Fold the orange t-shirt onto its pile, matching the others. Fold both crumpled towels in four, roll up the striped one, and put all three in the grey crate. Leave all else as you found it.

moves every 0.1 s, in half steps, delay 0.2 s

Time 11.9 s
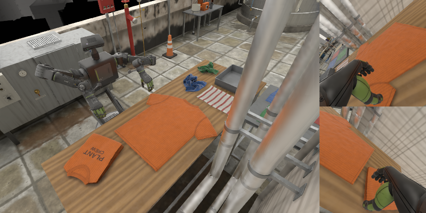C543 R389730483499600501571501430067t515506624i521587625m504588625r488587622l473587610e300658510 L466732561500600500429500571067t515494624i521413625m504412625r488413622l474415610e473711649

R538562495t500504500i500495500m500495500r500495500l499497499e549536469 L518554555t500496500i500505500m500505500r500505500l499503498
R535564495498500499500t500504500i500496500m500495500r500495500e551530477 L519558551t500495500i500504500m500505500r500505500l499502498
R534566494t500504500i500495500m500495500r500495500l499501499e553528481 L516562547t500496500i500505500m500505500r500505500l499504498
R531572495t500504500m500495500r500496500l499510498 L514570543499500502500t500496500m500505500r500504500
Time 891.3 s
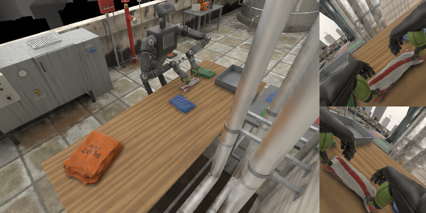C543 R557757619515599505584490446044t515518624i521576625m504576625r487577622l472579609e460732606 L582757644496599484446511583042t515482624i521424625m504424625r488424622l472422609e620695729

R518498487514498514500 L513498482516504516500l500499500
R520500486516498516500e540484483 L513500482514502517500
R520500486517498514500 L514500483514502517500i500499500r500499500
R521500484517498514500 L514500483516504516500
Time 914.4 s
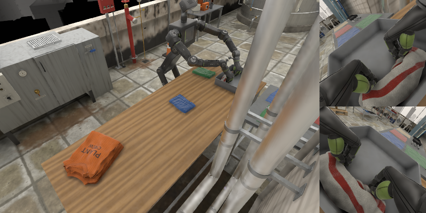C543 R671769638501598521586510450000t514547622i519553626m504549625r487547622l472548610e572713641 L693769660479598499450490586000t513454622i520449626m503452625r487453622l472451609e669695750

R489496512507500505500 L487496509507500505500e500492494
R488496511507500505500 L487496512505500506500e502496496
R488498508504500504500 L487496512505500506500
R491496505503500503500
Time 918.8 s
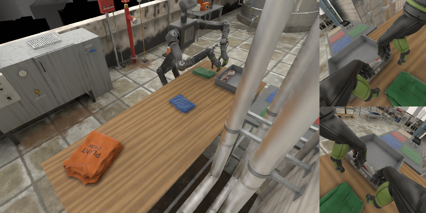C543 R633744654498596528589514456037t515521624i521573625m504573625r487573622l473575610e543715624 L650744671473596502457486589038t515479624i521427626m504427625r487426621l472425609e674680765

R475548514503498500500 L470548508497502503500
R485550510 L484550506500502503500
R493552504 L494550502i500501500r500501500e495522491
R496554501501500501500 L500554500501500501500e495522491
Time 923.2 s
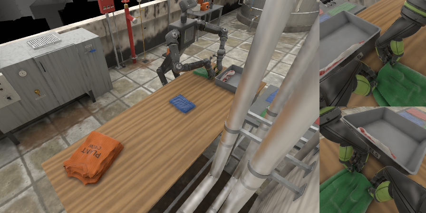C543 R626770659485589542587532462000t517543622i521559625m504557625r487553621l473555610e537724629 L642770675458589515461468586000t517458622i522442626m504444624r487447622l473445610e671692758

R494470505t500508497i499491497m501496499 L493472507
R493470507496500496500t500507498 L491472508497500497500t502476488m500507497l500501500e505482509
R493470507493500493500r500499500l500499500 L491470508493500493500e506480513
R491470508492500491500 L492470509491500490500i499519492
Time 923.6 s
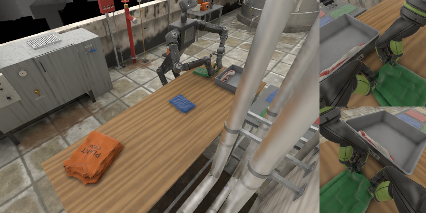C543 R625763660486590541587531461000t517543622i521559626m504556625r487552621l473554610e536722627 L640764676459590514461469587000t516458622i520442626m504444624r487449622l473447610e673689760

R491470508491500490500i500490497 L489472512489502491500r500501500
R491472511489500491500e492492491 L490472509489500491500
R491474511491500492500 L491474508492500491500
R494482505495500494500t499508497r500499500 L494482505495500494500
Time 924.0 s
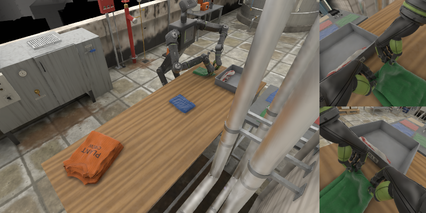C543 R623758662493593535589522459000t517543623i521559626m504556625r487552621l473553610e534721626 L639758678465594507459479589000t515457622i518442626m504445624r487449622l473447610e673687765

Rm500496498
hold
hold
hold
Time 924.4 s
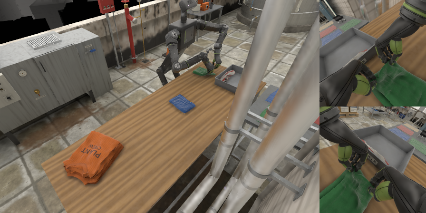C543 R623756662496594533589518459000t517543623i521559626m504556625r487551621l473553610e534720626 L639756678468595505459482589000t515457622i517442626m504445624r487450622l473447610e674686766

Rl500499500
R497500503
hold
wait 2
R494486505497500497500 L494486505497500497500
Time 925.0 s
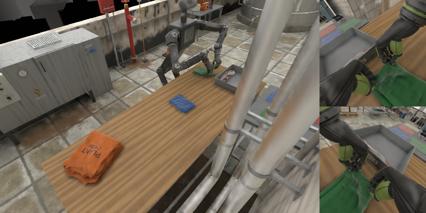C543 R622756662495594533589519459000t517543623i521559626m504556625r487551621l473552610e533721626 L638756678468595505459482589000t515457622i517442626m504445624r487450622l473447610e674686766

R490472509492500494500 L488472511493500493500
R488466513491500492500 L488466513492500491500
R488468513493500493500 L488468513492500494500
R488468511493500493500 L487470512492500494500
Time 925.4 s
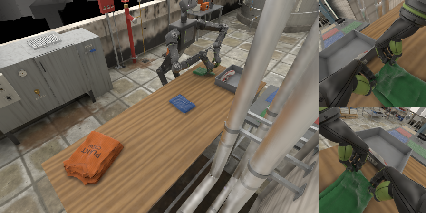C543 R621752663498596529590514458000t517543623i521559626m504556625r487551621l473552610e533720625 L637752679471596502458486590000t515457622i517442626m504445624r487450622l473447610e674686767

R488468511493500493500 L488470511493500493500
R488468511492498494500 L488468511493500493500
R488470513492498494500 L487468512493500493500e502486509
R488470513493500493500 L487468512493500493500
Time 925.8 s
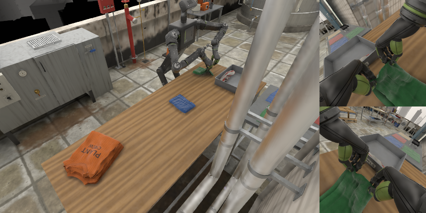C543 R619745666504597523591506458000t517543623i521559626m504556625r487551621l473552610e533719624 L635745682477597496458494590000t515457622i517442626m504445624r487450622l473447610e674684772

R489470512493500493500 L488470511493500493500
R493480507 L491482508
R497492503499500499500
hold
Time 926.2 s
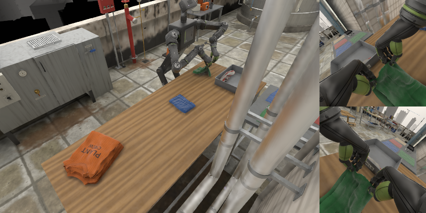C543 R617740668509598519591500458000t517543623i521559626m504556625r487551621l473552610e533719624 L633740684481598491457500591000t515457622i517442626m504445624r487450622l473447610e674682773

hold
hold
hold
L499498501499500499500
hold
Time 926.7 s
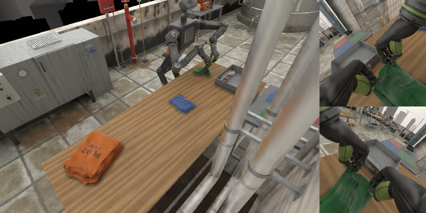C543 R617740668509598519591500458000t517543623i521559626m504556625r487551621l473552610e533719624 L633740684481598492457500591000t515457622i517442626m504445624r487450622l473447610e674682773

hold
R499486501497500497500 L497484500499500499500
R497470503495500494500 L497468500496500496500
R499452501492500494500 L499452501492500494500
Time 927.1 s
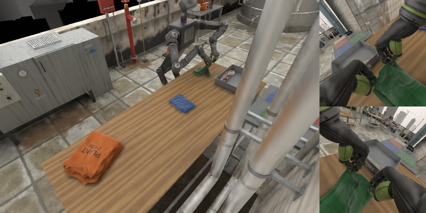C543 R617739668510598518591499458000t517543623i521559626m504556625r487551621l473552610e534719624 L633739684482598491458501591000t515457622i517442626m504445624r487450622l473447610e674682773

R500442500491500492500 L499442501489500491500
R501436499491500490500 L500438500491500490500
R501436499491500490500e525470489 L501438499491500490500e501466501
R502438496491500492500 L502438496491500490500
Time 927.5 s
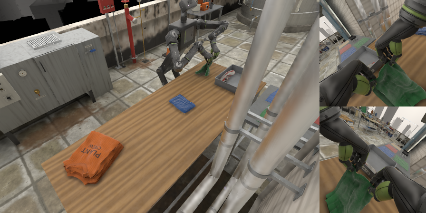C543 R618729667515598513590492458000t517543623i521559626m504556625r487551621l473552610e537716623 L633729683487598485458509590000t515457622i517442626m504445624r487450622l473447610e674679775

R504438496491500492500 L505438493492500491500
R509436492492500491500 L508438491492500491500
R512432489492500491500 L512434489491500492500
R515432487492500491500 L515434487491500492500
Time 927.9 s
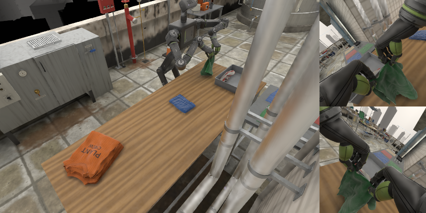C543 R619714666523597505589482459000t517543623i521559626m504556625r487551621l473552610e545708620 L635714682495597478459518589000t515457622i517442626m504444624r487450622l473447610e675670775

R519436486492500491500 L519438486492500491500e498468504
R522442483491500492500 L521442484492500491500e497470503
R524448482489500491500 L524450482492500491500e498478504
R525460480492500491500 L525460480491500492500
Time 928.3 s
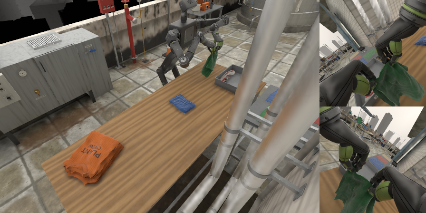C543 R624700662528596499588474460000t517543622i521559626m504556625r487551621l473552610e551701619 L640700678501596472460527588000t515457622i517442626m504444624r487450622l473447610e674664776

R527470479492500491500 L527468479491500492500
R531476475493500493500 L531476475493500493500
R536480474493500493500 L536480474493500493500
R541482471495500494500 L541484471495500494500
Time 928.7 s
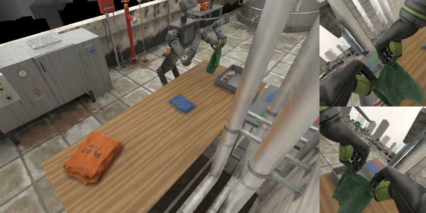C543 R631693657534594493586466462000t517543622i521559626m504556625r487551621l473552610e553697618 L647693673507594466462534586000t515457622i517442626m504444625r487450622l473447610e674662776

R547484472495500494500e506488498 L547486472495500494500
R550486469493500493500 L550486469493500495500
R552488468493500493500t500510496i499489496m500495498 L553486469493500495500
R553488466495500494500t500513495i499488496 L552488468493500493500
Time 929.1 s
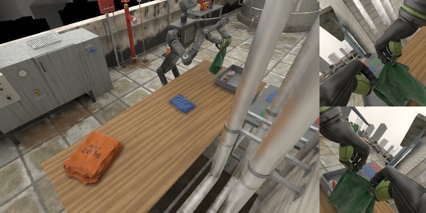C543 R642690650538592489585461464000t517543622i521559626m504556625r487551621l473552610e555694618 L658690666510592462464539585000t515457622i517442626m504444625r487450622l473447610e674663775

R553490466495500494500t500509496i499489496 L553490466493500493500e501502486
R552494468493500493500t500512495i499487495m501495497 L550494466493500495500e501502486
R547496469493500493500t500516494i499486495m501494497 L549496468493500495500e501506483
R546498470493500493500t501518492i499484494m501493497 L549498470493500493500e501508483
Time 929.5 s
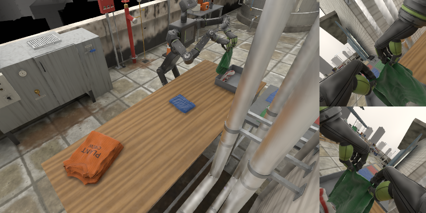C543 R654688642542590486583456466000t517543622i521559626m504556625r487551621l473552610e559693620 L670688659514590458466544583000t515456622i517441626m504444625r487450622l473447610e675663773

R547500469493500493500t501521490i499482493m500492496 L549498470493498493500e501508480
R549504470493500493500t501518492i498483494 L549502470492498494500e501510480
R550502469493500493500t501521490i498482493r500499500 L550504469492500494500
R549506470493500493500t501524488i498480492m501491496l500499500 L550508469495500494500
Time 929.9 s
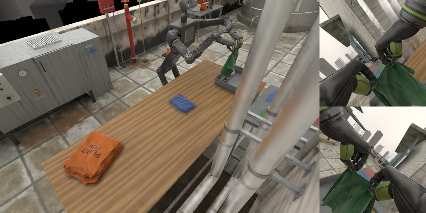C543 R666689635546587481581451468000t518544622i522559626m504555625r487551621l473552610e562693622 L682689652519587454467550580000t515456622i517441626m504444625r487450622l473447610e675665769

R549506470493500493500t501521489i498482492m501492496 L549506470495500494500
R547508469493500493500t501524488i496480492m501491496 L547506469493500493500
R546508470495500491500t500522490i496482493m500492497 L547508469493500493500
R544510469493500493500t502524488i498480492m501492497 L544510469492500494500
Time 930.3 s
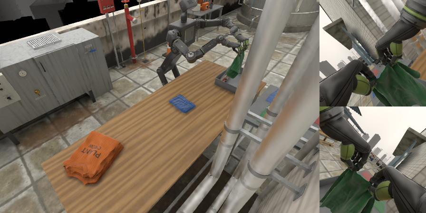C543 R678691628550584478579446470000t517544622i522558626m504554625r487550621l472551610e567693625 L694691645522584451470554579000t515456622i517441626m504444625r487450622l473447610e675667764

R542512466495500494500i498479491m501491496r500499500l500499500 L543510467492498494500
R539512466493500493500t502525487 L540512467493498493500
R535512464493500493500e522492513 L536512465493500493500
R533516465495500494500 L535518464495500494500
